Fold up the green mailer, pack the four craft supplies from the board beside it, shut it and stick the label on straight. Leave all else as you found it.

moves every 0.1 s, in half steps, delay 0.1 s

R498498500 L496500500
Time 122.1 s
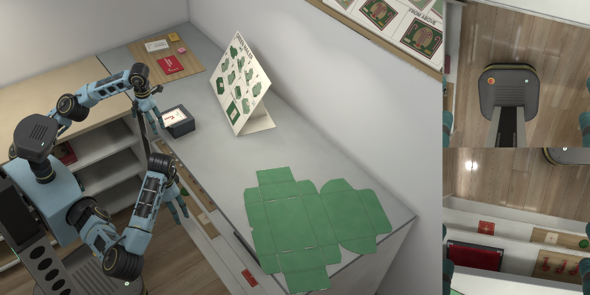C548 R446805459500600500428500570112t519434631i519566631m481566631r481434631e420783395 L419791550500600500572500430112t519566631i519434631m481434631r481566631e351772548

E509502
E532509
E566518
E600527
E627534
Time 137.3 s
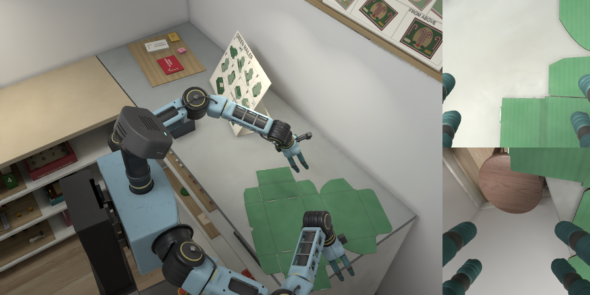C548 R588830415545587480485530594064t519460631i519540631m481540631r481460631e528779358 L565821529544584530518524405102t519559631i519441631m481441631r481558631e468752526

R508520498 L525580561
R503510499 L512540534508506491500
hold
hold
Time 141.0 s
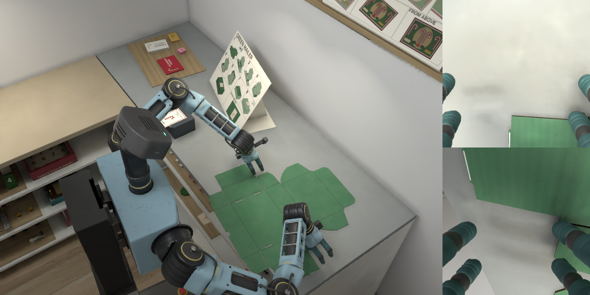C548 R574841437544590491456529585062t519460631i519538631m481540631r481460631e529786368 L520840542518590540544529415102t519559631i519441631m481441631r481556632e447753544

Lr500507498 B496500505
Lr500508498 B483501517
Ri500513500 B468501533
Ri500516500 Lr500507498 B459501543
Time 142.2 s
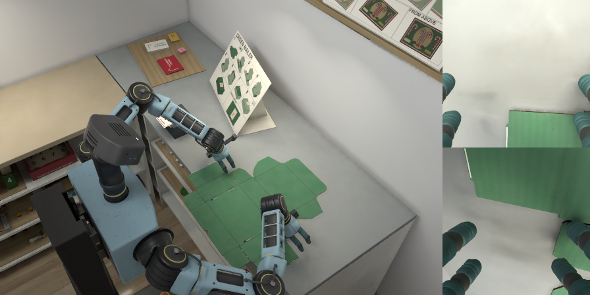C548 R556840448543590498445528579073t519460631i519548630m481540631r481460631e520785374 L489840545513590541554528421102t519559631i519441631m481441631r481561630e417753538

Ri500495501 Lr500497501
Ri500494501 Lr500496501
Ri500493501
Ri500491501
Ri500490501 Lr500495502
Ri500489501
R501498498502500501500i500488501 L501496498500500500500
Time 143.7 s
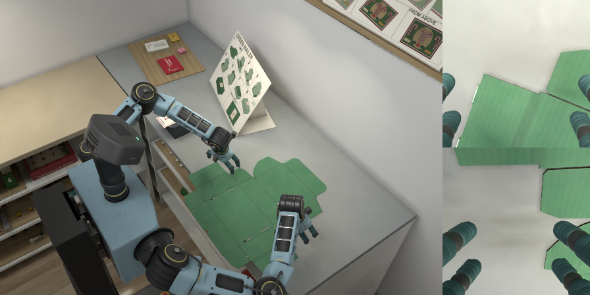C548 R563831453523593527450487586064t519460631i519539631m481540631r481460631e520784367 L492833531503595532587514452102t519559631i519441631m481441631r481558631e423752535

R542484521574516545500i500501500 L508506405476416488500e539514478
R542484521574516545500 L509506407476416488500
R537488518566516539500 L508506408476414488500
R530492517556514533500 L507508407475414487500
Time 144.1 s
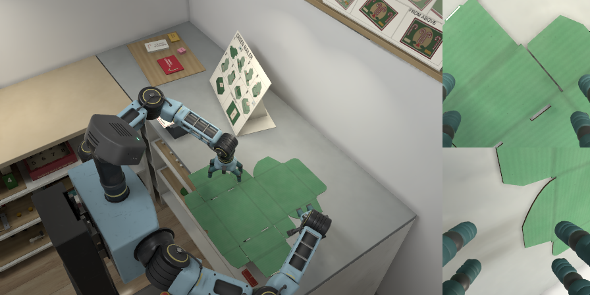C548 R569829457504578562467442575064t519460631i519540631m481540631r481460631e517788365 L494835514497598519600504498102t519559631i519441631m481441631r481558631e429755532

R521498515548512527500 L509510404475414487500
R514502517542510524500 L512518401475416487500
R510510519542510524500 L511534414482432488500
R507514524539508525500 L509550430489452485500
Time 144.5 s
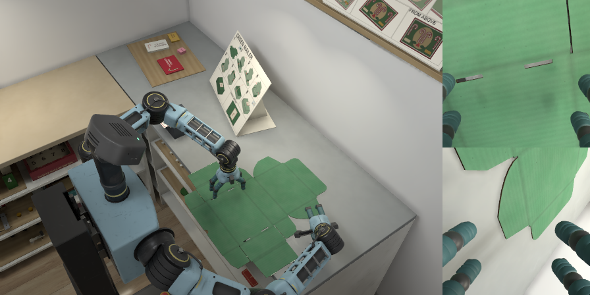C548 R573828461497560580482421558064t519460631i519540631m481540631r481460631e515793367 L496837498499600504589499545102t519559631i519441631m481441631r481558631e432759530

R502522525541508526500 L502546457501474480500
R496524527539508525500 L495528478511488470500
R493520521530508517500 L490508490519496464500
L488496493522500464500
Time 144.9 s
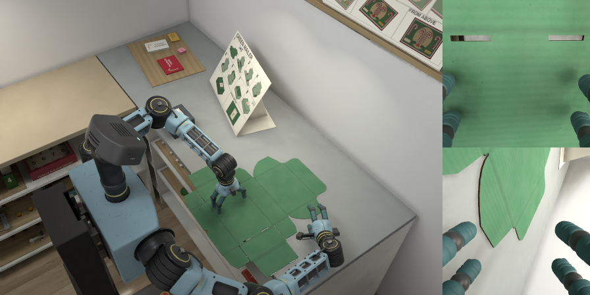C548 R573832465494540592497408539064t519460631i519540631m481540631r481460631e512798374 L497843492512599509582485555102t519559631i519441631m481441631r481558631e432761530

L489496494517502473500
Le499492502
hold
hold
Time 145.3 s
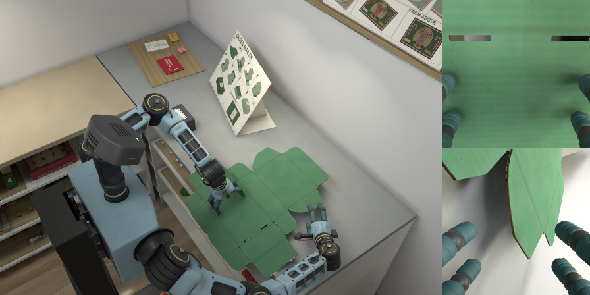C548 R573832466495537593498407537064t519460631i519540631m481540631r481460631e512799374 L496842492524596516580472553102t519559631i519441631m481441631r481559631e431759530

L499502502501500498500
Li500499500
hold
Lm500499500
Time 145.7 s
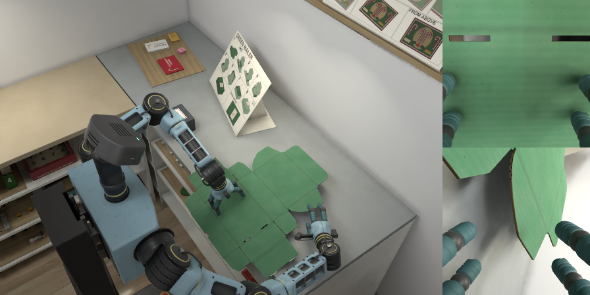C548 R573832466495537593498407537064t519460631i519540631m481540631r481460631e512799374 L496842492524596516580472553102t519559631i519441631m481441631r481559631e431759530

R491500514
R479504545500498500500
R465504574500496500500
R457504594500494500500
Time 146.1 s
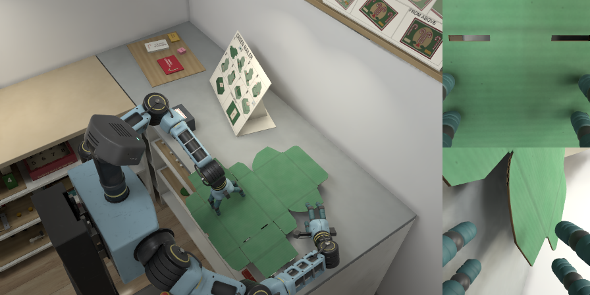C548 R570833471494537593498407537064t519460631i519540631m481540631r481460631e512799377 L496842492524596516580472553102t519559631i519441631m481441631r481559631e431759530

R456492591500492500500
R459474575500488500500
R467464550504486495500 L499504502499500502500
R472468521513488485500 L500508503494500508500
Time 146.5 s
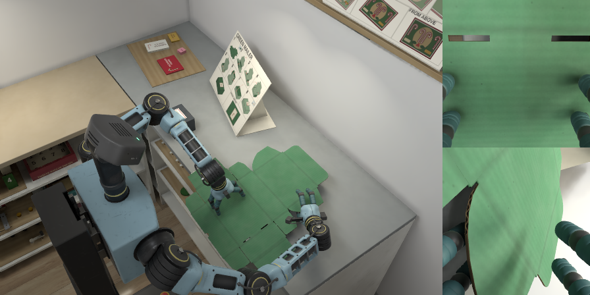C548 R564830485488537592495407537064t519460631i519540631m481540631r481460631e512798385 L496842492523596515580472553102t519559631i519441631m481441631r481559631e431759530

R476480501522490474500 L503512503490500515500
R478488489528490469500 L505512504488500518500
R479490488529490467500t500501500 L505514504488500521500
R480492489531490469500 L505516504486500520500
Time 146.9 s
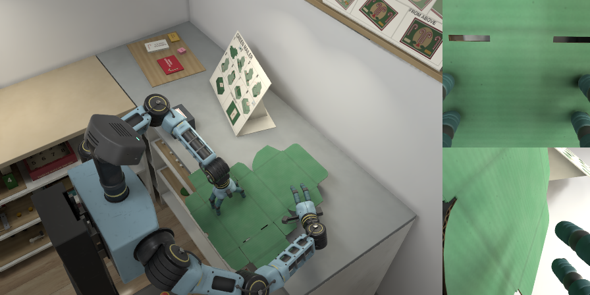C548 R560827485487526596478405523065t519459631i519540631m481540631r481460631e509802383 L496844492514599509582483554103t519559631i519441631m481441631r481559631e432760530

R479492491531492469500 L505518507486502520500r500501500
R479492491531492469500 L503520505485502521500
R476480488532488464500t500503500 L503518505488500518500
R476460485533480457500 L502516504493500512500m500501500
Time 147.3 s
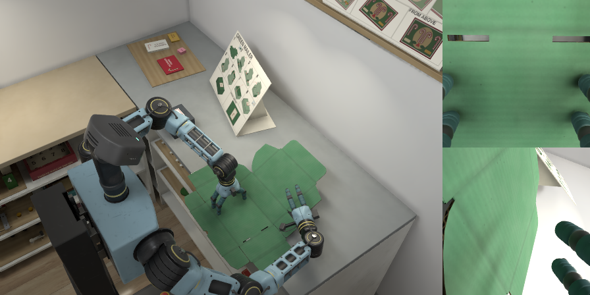C548 R557826483486511598459409504066t519458631i519540631m481540631r481460631e505806382 L497845492503600501583497555103t519559631i519440631m481440631r481559631e434763528

R471440481535472448500t500502500i500498500m500499500r500501500
R463428475534470443500t500505500i500493500m500493500r500507500 Li500501500
R454424470535470438500t500507500i500489500m500490500r500511500
R444430464534470437500t500506500i500492500r500509500 Li500502501
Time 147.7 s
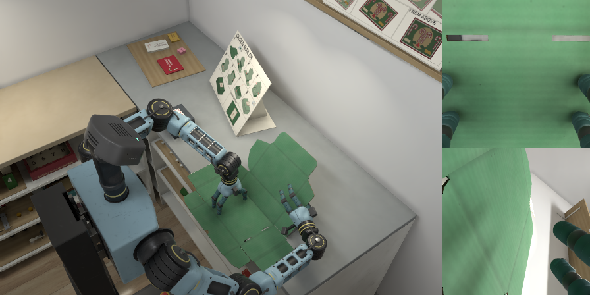C548 R551815479472498596434428479060t519459631i519535631m481536631r481464631e505806381 L497846493501600500583500556104t519559631i519440631m481440631r481559631e434763527

R435442457532470436500t500505500m500495500 Li500502501m500502501
R427460450532472436500t500499500i500508500m500507500r500493500e484514472
R424476445533472434500 Lt500499501i500503501
R420490442533474434500t500498500 Lm500503501
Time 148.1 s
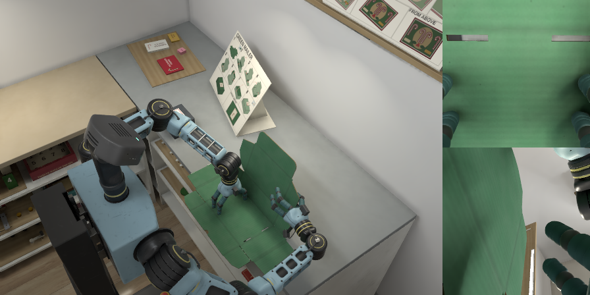C548 R540807471456495590418462457060t519460631i519536631m481536631r481464631e503809376 L497846493500600500583500555104t519559631i519440631m481440631r481559631e434763527

R430498450527478445500
R454502468516484464500
R491502495502496494500 Lt499499500i500504501m500503501
R532498527487508528500
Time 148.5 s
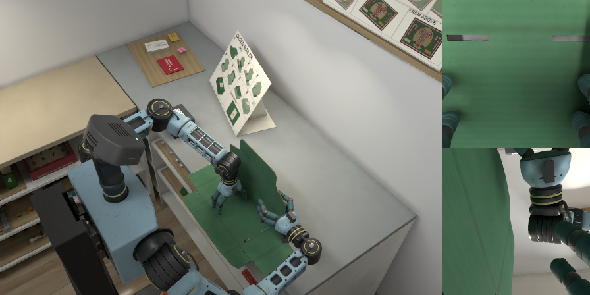C548 R531807464446496584416488446065t519459631i519539631m481539631r481461631e500810371 L497846493500600500583499555103t519559631i519440631m481440631r481559631e434763527

R560500550475518552500t500502500
R575508559467524566500 Lm500504501
R577522561464526569500 Li500504501
R572538557463530570500
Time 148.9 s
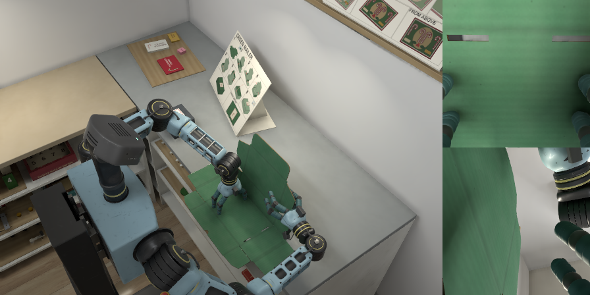C548 R543808473457495590421454460064t519460631i519540631m481539631r481460631e504807378 L497846493500600500583500555103t518559631i519440631m481440631r481559631e434763527

R562546548469528563500 L495496506r500499500
R543542533475524549500 L489466517t500499500i500505501
R528534520482518534500 L473448542
R515526513485514524500 L447452581i500501500m500501500
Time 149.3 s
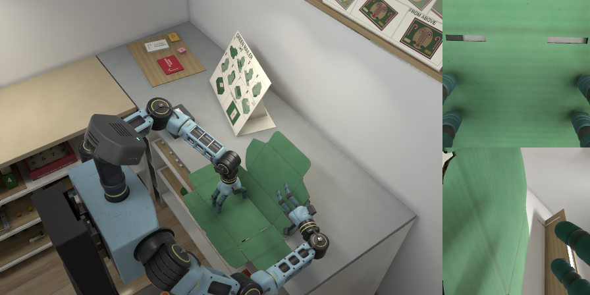C548 R552815479471498596435427478063t519460631i519540631m481539631r481460631e506806383 L496842495500600500583500555099t518558631i519444632m481443632r481559631e432761530

R509518508488510518500 L423472616i500498500m500498500
R505510507 L411490637t500501500i500497500r500501500
R502504504 L411502639e394490547
L418512632
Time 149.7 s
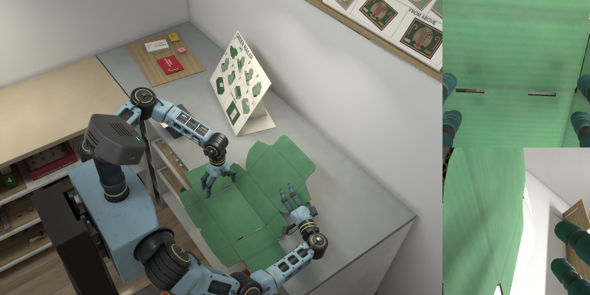C548 R554818481475501597441421485063t519460631i519540631m481539631r481460631e506805383 L483839515501600500584499555101t518559631i519442632m481441632r481559631e414758539

L432528605
L457548565
L479556529
L494540508
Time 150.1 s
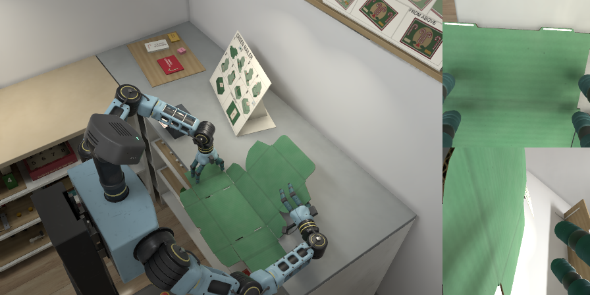C548 R553818481475501597441421485063t519460631i519540631m481539631r481460631e506806383 L474845529500600500584500555102t518559631i519441632m481441632r481560631e405760542

hold
Li500501500m500501500
Lr500499500
hold
hold
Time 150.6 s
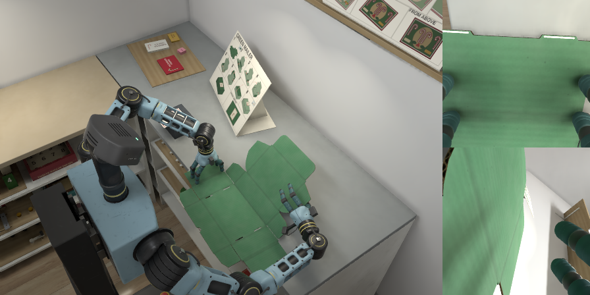C548 R553818480475501597441421485063t519460631i519540631m481539631r481460631e506805383 L475846529500600500584500555103t519559631i519440631m481440631r481560631e405760542

Lt501499500
hold
R500500503
Li500502501
Rt500500501 Lm500502501r500499501
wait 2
R463480488508498484500
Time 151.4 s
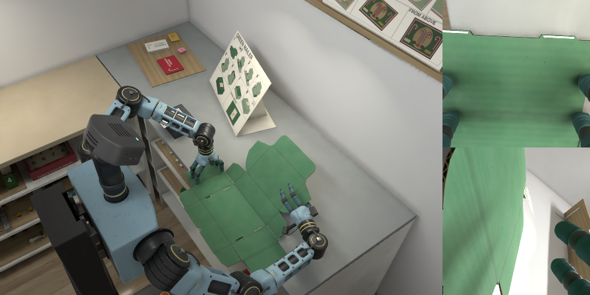C548 R554818481475501597441421485064t519460632i519540631m481539631r481460631e506805384 L475846529500600500584500555103t519559631i519440631m481440631r481560631e405761542

R429462476518494466500e459540446 Li500503501r500498501
R410446462526486446500 Lt500500501
R412442453531478437500t500500499 Lm500503501
R415454449534472430500
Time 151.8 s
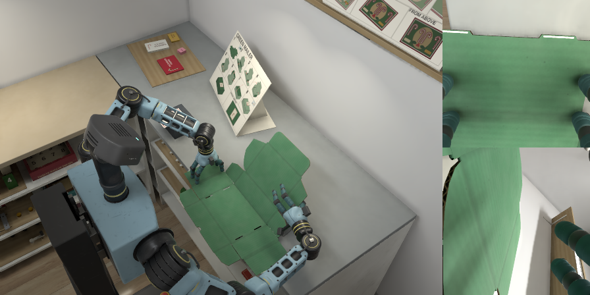C548 R543812476471497596427436476064t519460632i519540631m481539631r481460631e500811374 L475846529500600500584500555103t519559631i519440631m481440631r481560631e405761542

R415468443534470427500
R415488440534468427500 Lt500499500
R416502439534464427500 Li500503501
R422522441533458431500t500503500
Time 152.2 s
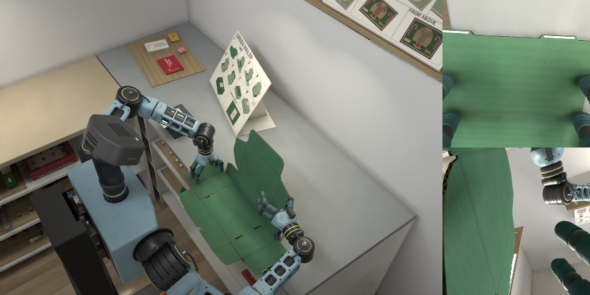C548 R529807467454496589414477454066t519458631i519540631m481539631r481460631e496813367 L475846529500600500584500554103t519559631i519440631m481440631r481560631e405761542

R434538445531452434500 Lm500503501r500497500
R447560454526448436500t500504500
R460574464522444435500 Lt500499500
R473580476516442436500
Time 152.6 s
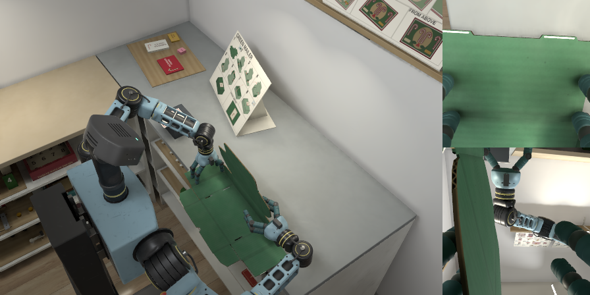C548 R518814458432504573428518433065t519459631i519540631m481540631r481460631e498812368 L475846529500600500584500554103t519559631i519440631m481440631r481559631e406761542

R486580483512442435500t500503500
R498574490505444434500 Li500504501
R504568495501446433500e547456544 Lt500498501m500504501
R507556498496450432500 Lr500497501
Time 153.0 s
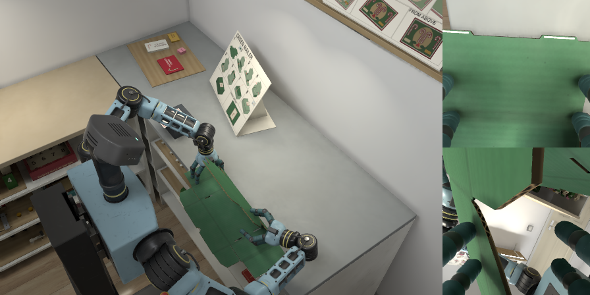C548 R515828454417528549465544417064t518460631i519540631m481540631r481460631e505806377 L475846529500600500584500554103t518559631i519440631m481440631r481559631e406761542

R508546499492456434500
R505532497491462438500e529464509 Li500504502
R501520496490468446500e525468498
R498512496494480464500e518478494 Lm500504502
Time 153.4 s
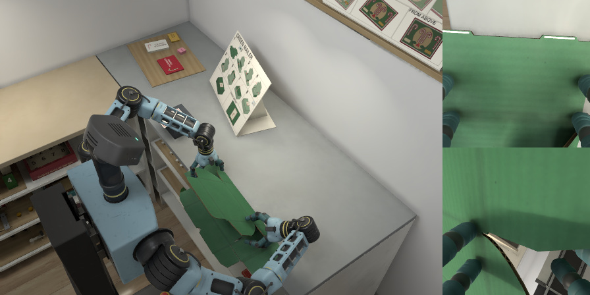C548 R517836453424559527505547412064t518460631i519540631m481540631r481459631e511800379 L475846529500600500584500554103t518559631i519440631m481440631r481559631e406760542

Lr500497502
R497504500497498495500t500504500
R497504500 Li500505501m500504501
Rr500503500
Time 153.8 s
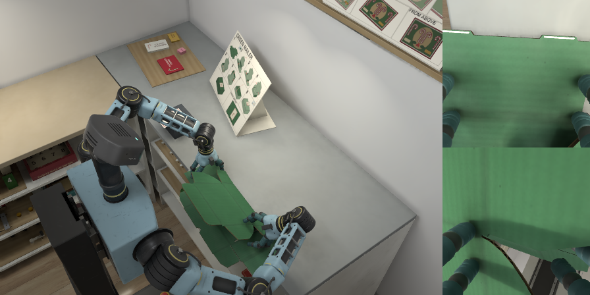C548 R517837453430568521516544412065t518459631i519540631m481540631r481458631e512798378 L475846529500600500584500554103t518559631i519440631m481441631r481559631e406760542

Rt501505500
Rr500504500 Lm500504501
Rt501505501r500504501 Lt501498500
Rt501505501
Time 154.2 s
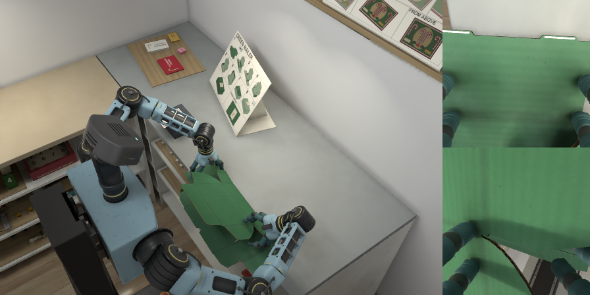C548 R517837453430568521516544412065t519459631i519540631m481540631r481458631e512798378 L475846529500600500584500554103t518559631i519441631m481441631r481560632e405761542

Rt500505501r500504501 Lr500496500
Rt500505500r500504500
Rt500505500r500504500 Lt500498501
Rr500504500
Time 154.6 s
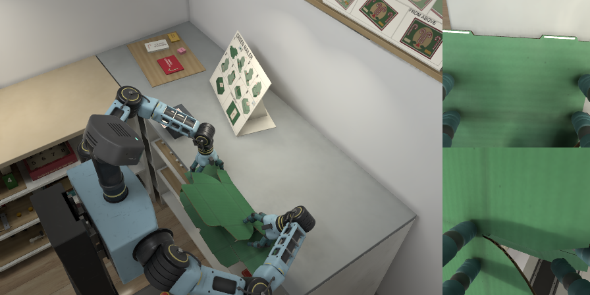C548 R517837453430568521516544412064t519460631i519540631m481540631r481459631e512798378 L475846529500600500584500554102t519559631i519440631m481441631r481559631e406761542

Rr500504500
Lm500505501
Rr500504500
hold
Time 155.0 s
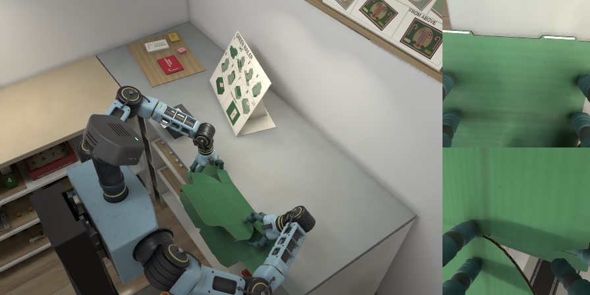C548 R517837453430568521516544412064t519460631i519540631m481540631r481460631e512798378 L475846529500600500584500554103t519559631i519441631m481441631r481559631e406761542

hold
Lr500496502
hold
Rt500505499
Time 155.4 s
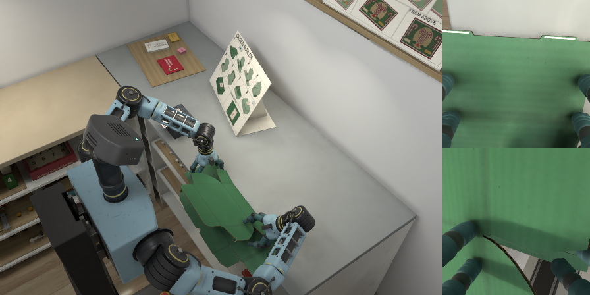C548 R517837453430568521516544412064t519460631i519540631m481540631r481460631e512798378 L475846529500600500584500554102t519559631i519441631m481441631r481559631e406760542

hold
Li500506501m500505502
hold
hold
Rt500504500
Rr500503499 Li500505502r500496501
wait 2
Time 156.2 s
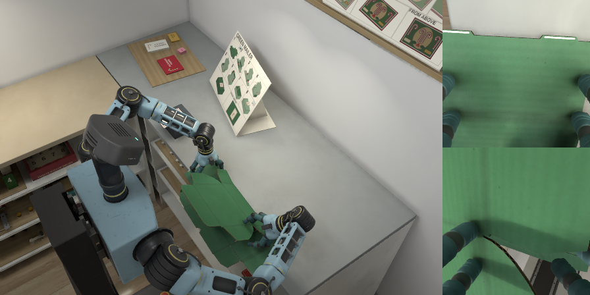C548 R517837453430568521516544412063t518461631i519540631m481540631r481461631e512799378 L475846529500600500584500554102t519559631i519441631m481441631r481559631e405761542

Rt500503501
Rr500502500
hold
Rr500501500
hold
Rr500501501
hold
Rt501503500r500501501 Lm500506501
Lr500496500
Rr500501500
Rr500501500
Rt500503500r500500501
Rr500499500
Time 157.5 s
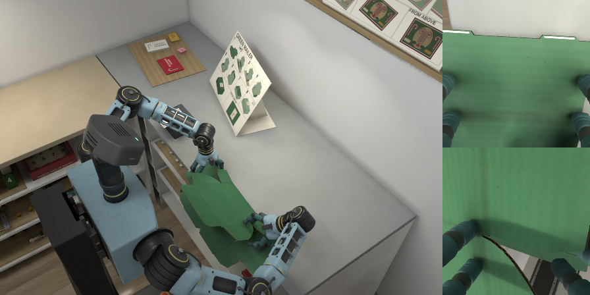C548 R517837452430568521516544412064t519460631i519540631m481540631r481460631e512798378 L475846529499600500584500554102t519559631i519441631m481441631r481559631e406760542

Lr500497501
Li500504501
Lr500497502
Rt500503499
hold
hold
Rt499503500
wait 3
Rr500501499
hold
Lm500505502
Rt501503501r500501500
hold
Lt500499501
Lr500497500
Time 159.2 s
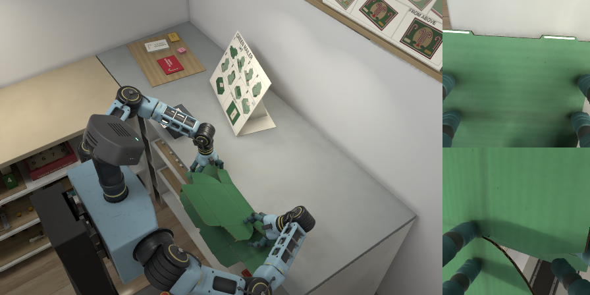C548 R517837453430568521516544412064t519460631i519540631m481540631r481460631e512798378 L475846529500600500584500555102t519559631i519441631m481441631r481559631e405760542

Rr500501501
Li500503501
hold
R497500503500506513500 Lt500498500m500505501
R498494506505520535500r500502500
R495482506507532555500 Lr500498501
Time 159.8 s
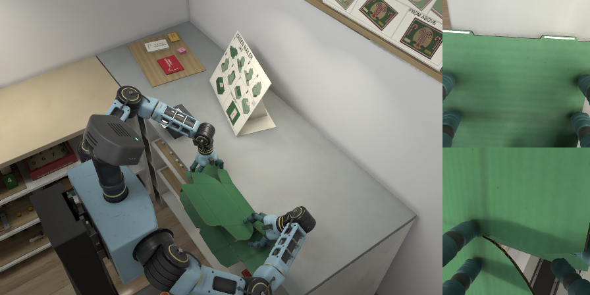C548 R517837453427564524511545412063t519461631i519540631m481540631r481460631e512799379 L475846529500600500584500555102t518559631i519441631m481441631r481559631e406761542

R492468504508542566500t500502500r500501500
R489454501507548568500r500499500
R489442501504550568500t499500499
R493434505499552567500
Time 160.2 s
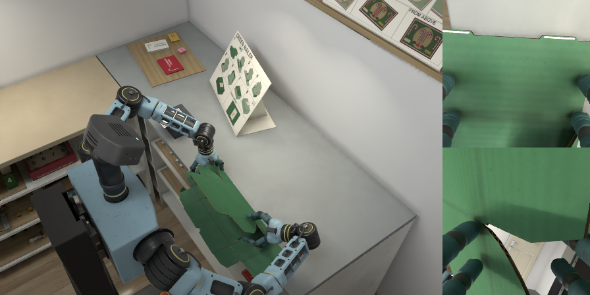C548 R515830454418533546471546416062t519462631i519540631m481540631r481461631e508804374 L475846529500600500584500554102t518559631i519441631m481441631r481559631e405760542

R500426510494554567500
R509424515489552564500t500499500 Lr500498501
R516422518487548559500
R522432521488542552500
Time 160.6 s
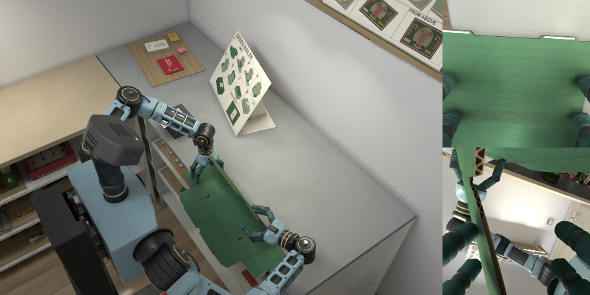C548 R516817456427509568436525428063t518461631i519540631m481540631r481460631e502807365 L475846529500600500584500555102t518559631i519441631m481441631r481559631e406761542

R523450522490534544500t500499500
R525466523491528536500
R525476523490522531500
R525480523490520528500
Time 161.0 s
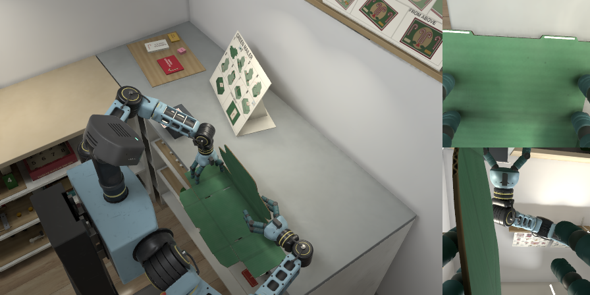C548 R520810460439499580420505440064t518460631i519540631m481540631r481460631e500808362 L475846529500600500584500555102t518559631i519441631m481441631r481559631e406761542

R525482523488520527500
R525486523488518527500
R528490523488516527500
R528492523488514527500
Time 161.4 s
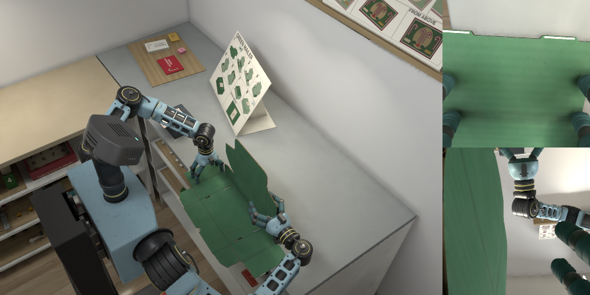C548 R525807464448496585415488448064t518460631i519540631m481540631r481460631e500808362 L475846529500600500584500555102t518559631i519441631m481441631r481559631e406761542

R529494524490512525500 Lm500505502
R537496512490512525500
R546498491488510524500
R556500460490508518500 L493506502500500500500i500502502
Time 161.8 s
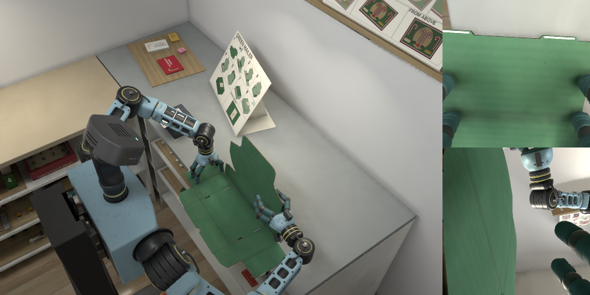C548 R531807466455494589415472455064t518460631i519540631m481540631r481460631e502808364 L475846529500600500584500555102t518559631i519441631m481441631r481559631e406760542

R561500429494504511500 L485488506500502500500
R563500407 L480472509501506498500i500502501
R561498397 L474456512501506498500
R548496410 L478456508501506498500t500501500i500499499m500498499r500501500
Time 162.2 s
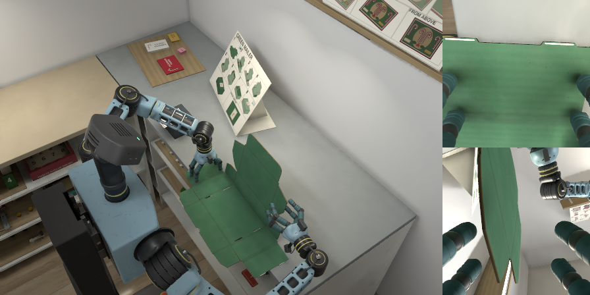C548 R542807453457495590416467458064t518460631i519540631m481540631r481460631e504804359 L472842531500600500585500553099t518558631i519443633m481445633r481558632e401759543

R527498442 L486470504m500496499
Li500498499
Lm500497499r500501499
R500500500500500500500 L499500502
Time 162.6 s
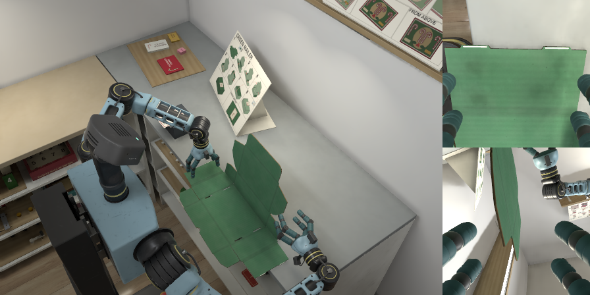C548 R546807446457495590416467457064t518460631i519540631m481540631r481460631e505802357 L471839532500600500586500551101t518559631i519441632m481442632r481559632e399758543

hold
R494500498498500499500 L498498496500496500500t500495500i500505500m500504500r500495500
R483506496490498490500 L507494482500470500500t500489500i500511500m500511500r500488500
R468512495478496479500 L517490467500442500500t500489500i500511500m500511500r500488500
R459518493470494470500e496484461 L521486455500420500500t500489500i500510500m500511500r500488500e534494494
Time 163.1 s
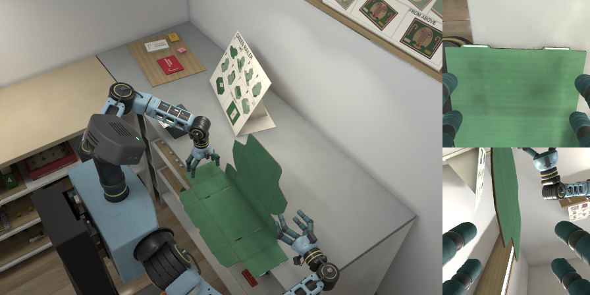C548 R545807446456498590415468458064t518460631i519540631m481540631r481460631e504801354 L471838530500600500581500558089t518552632i519447632m481447632r481553631e401758543

R455520492467494468500 L525486451500412500500t500490500i500510500m500510500r500489500e538492492
R455520492467494468500 L528484448500410500500t500496500i500504500m500509500r500495500
R455518494467494468500 L529486446500410500500t500496500i500504500m500504500r500495500
R454520493467492468500 L534488440500410500500i500504500m500503500
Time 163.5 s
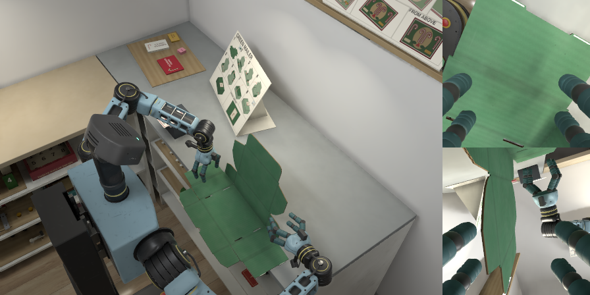C548 R538811445456523587411476461064t518460631i519540631m481540631r481460631e504797347 L476836522500600500543500590070t518542632i519456632m481458632r481542631e407756542

R454520493467492468500 L540490432500410500500t500495500i500507500m500505500r500492500
R454520493466492469500 L560494415498414499500t500499500i500503500m500502500r500499500
R455520494466494469500 L577498397498420499500t500495499i500508499m500509499r500491499e602504457
R453520495467494468500 L592504382498428499500t500501500i500499500m500499500r500502500
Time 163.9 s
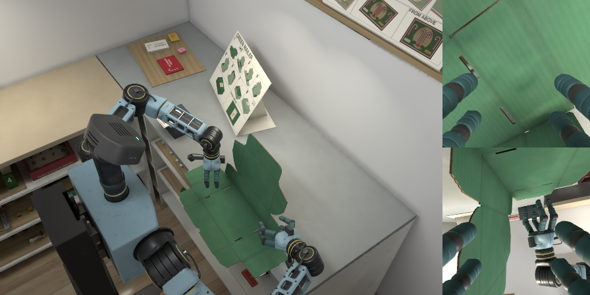C548 R531816444459547578409485461064t518460631i519540631m481540631r481460631e505791341 L484834510500600500493500600062t518539632i519461632m481461632r481538631e419757537

R453520495467494468500 L599510377500436500500
R450520495467492468500 L597520388501446498500i500497500m500496500
R447522498466492469500 L589532410500456497500t500501500
R445524501464492468500 L570542449500472497500
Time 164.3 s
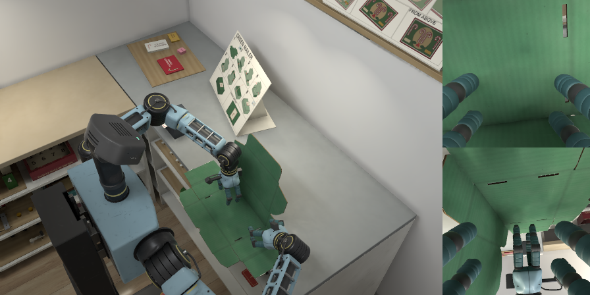C548 R523820443467568565409494460064t518460631i519540631m481540631r481460631e506786339 L501836491498600501457499590063t518540632i519461631m481461631r481539631e438760524

R442524504465494466500 L553546486498484496500
R438526506467494468500 L537532512500492497500
R434528508467494468500 L526518522500492497500
R429530511466494469500 L524504525500492497500
